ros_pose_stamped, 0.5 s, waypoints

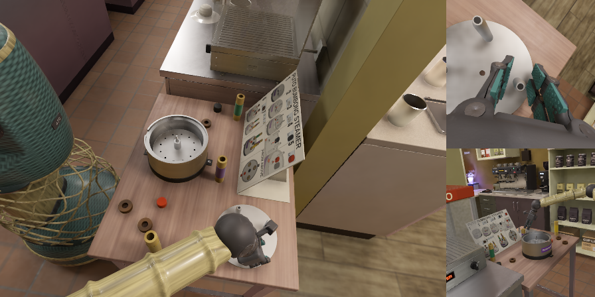R 875 -392 40, 41 9 -91, 22 -97 0, 35. Camera 710 -580 756, 7 61 -79, 100 1 10
pose: {position: {x: 0.8749, y: -0.3921, z: 0.0401}, orientation: {x: -0.970, y: -0.110, z: -0.215, w: 0.023}}
gripper: {position: 0.0345}

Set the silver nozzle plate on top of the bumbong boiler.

pose: {position: {x: 0.8741, y: -0.3917, z: 0.0384}, orientation: {x: -0.970, y: -0.110, z: -0.215, w: 0.023}}
gripper: {position: 0.0075}
